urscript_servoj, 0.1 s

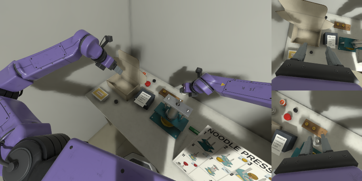R joints 126 32 42 105 75 44 44, 589 -134 194, 48 15 -86, 30 -96 1, 30. L joints 112 79 85 122 66 88 -4, 500 276 323, 46 -20 -87, -39 -92 0, 64. Torso joints 744. Base. Camera 121 25 693, 58 20 -79, 33 -94 0
servoj([2.1996, 0.5615, 0.7358, 1.8371, 1.3174, 0.7700, 0.7670]) # right
rq_move(173) # right
servoj([1.9484, 1.3716, 1.4903, 2.1255, 1.1529, 1.5299, -0.0658]) # left
rq_move(82) # left
set_torso([0.744])
set_base([0.000, 0.000, 0.0000])

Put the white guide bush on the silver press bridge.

servoj([2.3589, 0.5934, 0.7605, 1.9368, 1.4171, 0.8747, 0.7013]) # right
rq_move(200) # right
servoj([1.9492, 1.3724, 1.4907, 2.1264, 1.1524, 1.5309, -0.0658]) # left
set_base([0.000, 0.000, 0.0001])
